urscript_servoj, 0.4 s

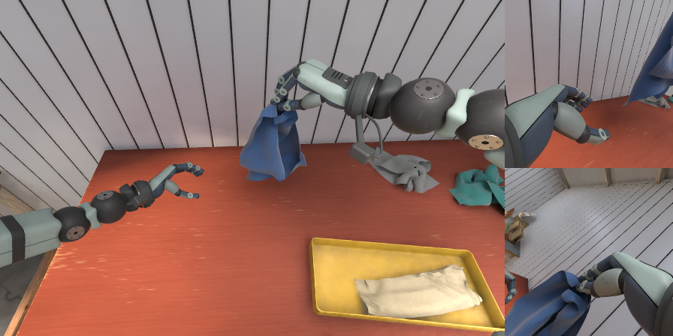R joints 112 65 93 124 22 -1 -70, 482 -69 1285, 40 58 -71, 41 58 71, 0, tips 12 31 106, 18 44 106, 2 42 106, -10 39 102. L joints 94 62 50 110 -19 -5 -39, 509 120 1025, 1 -88 -47, -97 10 -21, 55, tips 12 -5 104, 17 -73 105, 4 -73 105, -10 -73 102. Torso joints 802. Base. Head -3 50. Camera 131 -4 1531, 64 -3 -77, -5 -100 0
servoj([1.9462, 1.1290, 1.6244, 2.1616, 0.3872, -0.0133, -1.2175]) # right
rq_move(255) # right
set_thumb([0.012, 0.031, 0.106]) # right
set_index([0.018, 0.044, 0.106]) # right
set_middle([0.002, 0.042, 0.106]) # right
set_ring([-0.010, 0.039, 0.102]) # right
servoj([1.6472, 1.0773, 0.8757, 1.9175, -0.3368, -0.0850, -0.6827]) # left
rq_move(81) # left
set_thumb([0.012, -0.005, 0.104]) # left
set_index([0.017, -0.073, 0.105]) # left
set_middle([0.004, -0.073, 0.105]) # left
set_ring([-0.010, -0.073, 0.102]) # left
set_torso([0.802])
set_base([0.000, 0.000, 0.0000])
set_head([-0.0511, 0.8724])

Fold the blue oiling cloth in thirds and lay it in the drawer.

set_thumb([0.019, 0.075, 0.078]) # right
set_index([0.014, 0.017, 0.091]) # right
set_middle([0.005, 0.029, 0.098]) # right
set_ring([-0.009, 0.033, 0.099]) # right
servoj([1.4816, 0.9651, 0.9434, 1.8508, -0.4969, -0.0080, -0.4676]) # left
rq_move(80) # left
